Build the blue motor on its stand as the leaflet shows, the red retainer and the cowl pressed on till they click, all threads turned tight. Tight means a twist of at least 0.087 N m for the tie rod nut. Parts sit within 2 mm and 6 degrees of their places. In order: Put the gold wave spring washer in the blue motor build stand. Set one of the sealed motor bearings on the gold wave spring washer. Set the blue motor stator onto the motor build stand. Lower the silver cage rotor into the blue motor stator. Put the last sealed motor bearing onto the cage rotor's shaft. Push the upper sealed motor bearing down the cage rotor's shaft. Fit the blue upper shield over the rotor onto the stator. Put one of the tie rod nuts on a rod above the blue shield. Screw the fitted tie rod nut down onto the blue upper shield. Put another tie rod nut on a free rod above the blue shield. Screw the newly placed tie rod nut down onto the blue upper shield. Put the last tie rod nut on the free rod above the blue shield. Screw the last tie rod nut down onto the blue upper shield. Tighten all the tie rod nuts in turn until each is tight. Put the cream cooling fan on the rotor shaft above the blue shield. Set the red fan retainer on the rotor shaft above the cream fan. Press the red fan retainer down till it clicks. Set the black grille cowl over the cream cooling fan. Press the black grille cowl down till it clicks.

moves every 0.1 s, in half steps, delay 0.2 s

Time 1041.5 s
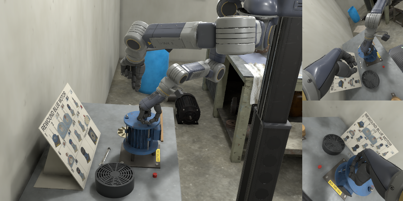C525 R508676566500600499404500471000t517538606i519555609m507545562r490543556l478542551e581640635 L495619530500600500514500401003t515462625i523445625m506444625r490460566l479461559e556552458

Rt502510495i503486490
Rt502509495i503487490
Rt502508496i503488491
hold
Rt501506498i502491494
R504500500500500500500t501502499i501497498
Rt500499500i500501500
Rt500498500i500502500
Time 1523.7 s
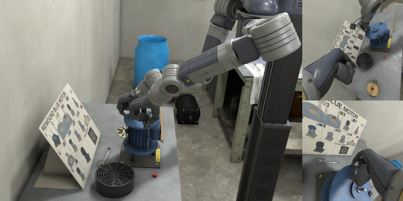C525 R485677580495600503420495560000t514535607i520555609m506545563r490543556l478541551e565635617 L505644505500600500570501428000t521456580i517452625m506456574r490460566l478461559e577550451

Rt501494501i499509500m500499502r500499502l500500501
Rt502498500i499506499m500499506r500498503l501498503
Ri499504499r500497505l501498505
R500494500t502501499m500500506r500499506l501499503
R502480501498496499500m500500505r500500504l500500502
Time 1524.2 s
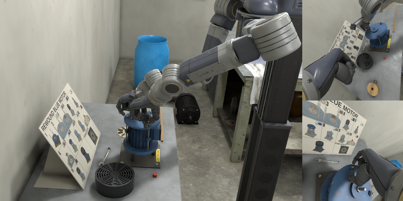C525 R485677580496600503420495560010t515529607i519564609m506543567r490542558l478540553e566635618 L505644505500600500570501428000t521456580i517452625m506456574r490460566l478461559e577550451

R502464501498488499500m500500505r500501503l500500502
R503460499500470500500r500500502
R504464493500452500500r500500502
R505468487498446499500l501500502
R510472480499444497500r500499501
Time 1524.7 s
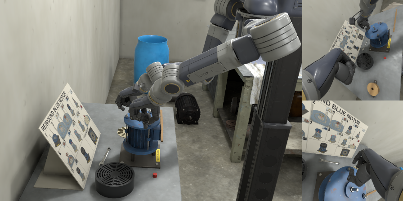C525 R485670579496600502411495546009t517530606i518564608m506543574r490541564l478540557e567636619 L505644505500600500570501428000t521456580i517452625m506456574r490460566l478461559e577550451

R513478475501442498500r500499501
R517482475500442500500l500500501
R523484474498442499500
R529488475498442499500
R532494477500442500500
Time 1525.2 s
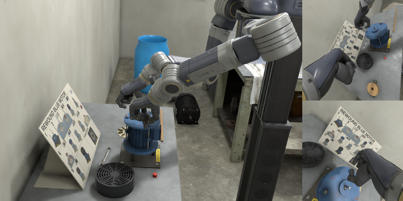C525 R487664573497600500400497499009t517530606i518564608m506543574r490540566l479539559e571638624 L505644505500600500570501428000t521456580i517452625m506456574r490460566l478461559e577550451

R537500478501442498500
R539504481501442498500
R541510485499442497500
R543516491501442498500
R541518494500442500500
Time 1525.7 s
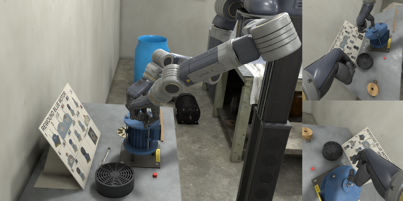C525 R497663566499600499419498442009t517530606i518564608m506543574r490540566l478539559e576639627 L505644505500600500570501428000t521456580i517452625m506456574r490460566l478461559e577550451

R538522499501442498500
R531524502501442498500
R521524503500446500500
R516522505500452500500
R510516503500464500500
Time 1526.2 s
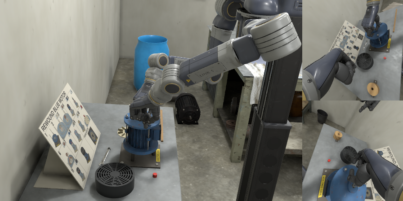C525 R506669565500600500456500410009t517530606i518564608m506543574r490540566l478539559e577639629 L505644505500600500570501428000t521456580i517452625m506456574r490460566l478461559e577550451

R505512503500478500500
R503510502500490500500
R503508502
hold
hold
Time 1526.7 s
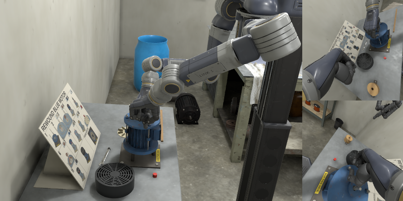C525 R508673565500600500484500401009t517530606i518564608m506543574r490540566l478539559e574639629 L505644505500600500570501428000t521456580i517452625m506456574r490460566l478461559e577550451

hold
R501504503
R502508504497500501500
R503508502496502502500
R503508502496502502500
R503508502496500500500
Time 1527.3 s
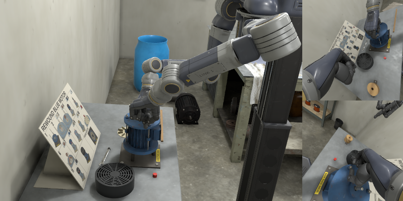C525 R508675565500600499484499401009t517530606i518564608m506543574r490540566l478539559e574639629 L505644505500600500570501428000t521456580i517452625m506456574r490460566l478461559e577550451

R503508502496500500500
hold
hold
hold
Rt501505501i500495500
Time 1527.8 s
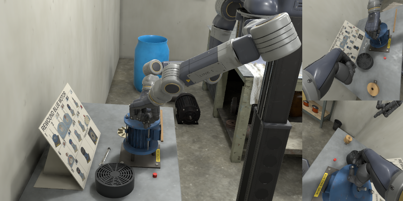C525 R508677565500600496483496402009t517530606i518564608m506543574r490540566l478539559e576639629 L505644505500600500570501428000t521456580i517452625m506456574r490460566l478461559e577550451

hold
Ri500495500
Rt500502500i501494500
Ri501495500
Rt500499500i501494500
Rt500498499i500499499
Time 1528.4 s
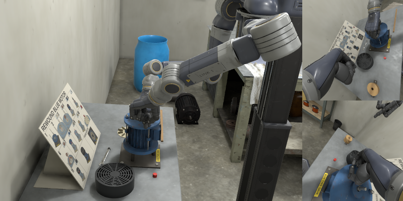C525 R508677565500600496483496402001t518535607i519557608m506543574r490540566l478539559e576639629 L505644505500600500570501428000t521456580i517452625m506456574r490460566l478461559e577550451

Rt500501498i500497498m500500499r500500499l500500499
Rt500503498i500496497m500500497r500500497l501500497
hold
Rt500503499i501495498m500500497r500500497
R502500504m500500497r500500497l500500498
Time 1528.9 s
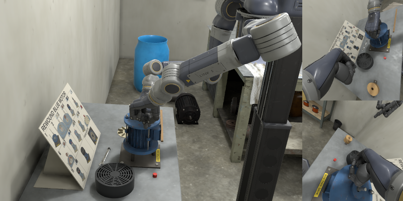C525 R508677565500600496483496401000t518534606i519555608m506544572r490540564l479539557e576639629 L505644505500600500570501428000t521456580i517452625m506456574r490460566l478461559e577550451

Rm500500497l500500498
Rm500500497r500500497l500500498
Rm500500497l500501498
hold
Rm500500497r500501498l500501498
hold
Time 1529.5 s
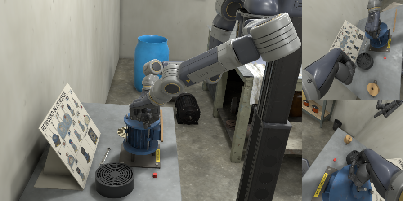C525 R508677565500600496483496402000t518535606i519555608m507544567r490540559l479540553e576639629 L505644505500600500570501428000t521456580i517452625m506456574r490460566l478461559e577550451

hold
Rm500501499r500502499
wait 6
Rt501509496i502490494m500500502r499500501l500500501
R502502504t502515492i503485490
Rt502515491i503484489m500500501
Rt502517491i503483489
Rt502517490i503482488
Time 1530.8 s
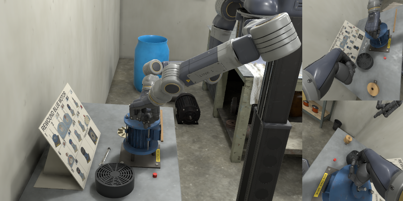C525 R508677565499600496483496402000t518535606i519555608m507545566r490542558l478541553e576639629 L505644505500600500570501428000t521456580i517452625m506456574r490460566l478461559e577550451

Rt502518490r500500499
R502504504t503518489i504481486m500500499l501500499
hold
R502504504500506500500t503519488i504480485
R502504504500534500500
R501504505500564500500t503520487m500500499r500501499
R501504505500578500500t503521487i504479484l500501499
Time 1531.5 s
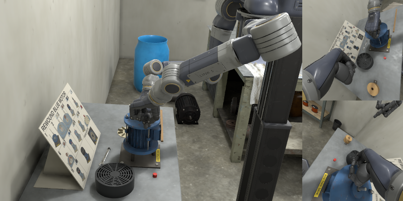C525 R508677565499600496482496402000t517535606i519555609m507545565r490542558l479541552e577639629 L505644505500600500570501428000t521456580i517452625m506456574r490460566l478461559e577550451

R501504505500582500500
R501504505500582500500t503522486i505478483
R503504507500582500500
R503504507500582500500
R503504507500576500500
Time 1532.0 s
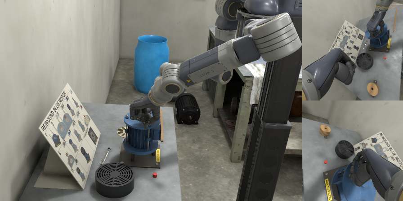C525 R508677565497600498423496436000t517535606i519555609m507545564r490543557l478542551e589640631 L505644505500600500570501428000t521456580i517452625m506456574r490460566l478461559e577550451

R501504505501548503500
hold
R500504507500504500500t506523485i505478482m500501499r500500499
hold
hold
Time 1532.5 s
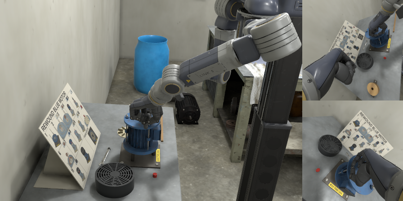C525 R508677565495600499402495481000t514535606i519556609m507545564r490543557l478542551e587640631 L505644504500600500570501428000t521456580i517452625m506456574r490460566l478461559e577550451

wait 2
R500502507t505517490i503483488
R500502507501502498500t502505498i501494497
Rt500499500i500501500
Rt500497500i500503500
Rt499496500i499504500
Rt500495500i499506500m500500501r500500501
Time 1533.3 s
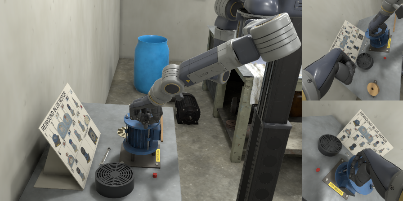C525 R508677565496600500402496482001t515535607i519555609m507546563r490543556l478542551e586640631 L505644505500600500570501428000t521456580i517452625m506456574r490460566l478461559e577550451

Rt501497500i499507499m500499505r500498503l500500503
Rt502499500i499505499m500499506r500498506l500499504
R503494499t502500500m500500506r500499504l501498506
R503480502500496500500m500500506l500499503
R502464504498488499500m500499505r500500502
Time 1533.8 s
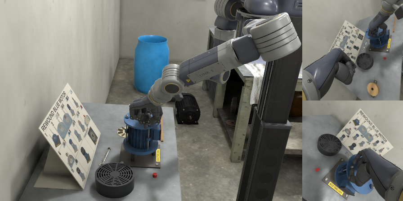C525 R508677566496600500402496482009t516530606i518564608m507544568r490541560l478541554e586640631 L505644505500600500570501428000t521456580i517452625m506456574r490460566l478461559e577550451

R502458513498472499500t501500500i500499500l500500502
R505458524500456500500m500499502r500500502
R509458536500448500500r500500502
R512460542501444498500r500500502
R512466549501442498500r500500502l501499501
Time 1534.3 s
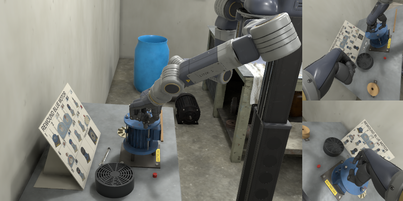C525 R509667569497600499409497458009t517530606i518564608m507543574r490541563l478540558e589640632 L505644505500600500570501428000t521456580i517452625m506456574r490460566l478461559e577550451

R515476553501442498500
R511488551501444498500r500500501
R507498551501444498500
R499510548501442498500
R495522544500444500500
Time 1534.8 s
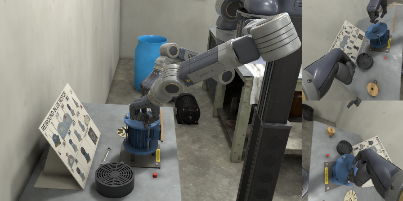C525 R511661582499600499443498418008t518530606i518563608m507543574r490541565l479539559e591640631 L505644505500600500570501428000t521456580i517452625m506456574r490460566l478461559e577550451

R490536536500448500500
R489544531503454499500
R492542521503470499500
R498534511500484500500
R501522503
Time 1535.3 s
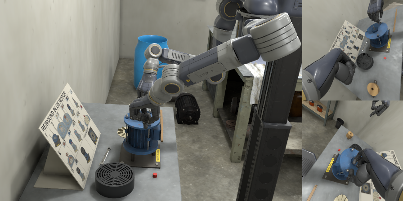C525 R509669592501600499487500401008t518530606i518563608m507543574r490541566l479539559e581640630 L505644505500600500570501428000t521456580i517452625m506456574r490460566l478461559e577550451

R502512501
R503504502502500501500
hold
R502500501
hold
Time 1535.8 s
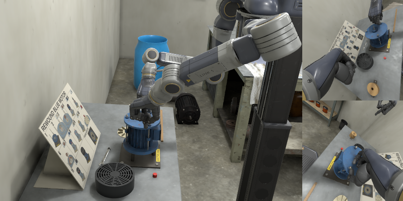C525 R509674593500600500492500400008t518530606i518563608m507543574r490541566l479539559e580640630 L505644505500600500570501428000t521456580i517452625m506456574r490460566l478461559e577550451

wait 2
R503502502497498501500
R503506502
R501508503496498500500
R501508503495498501500
R501506503496498502500
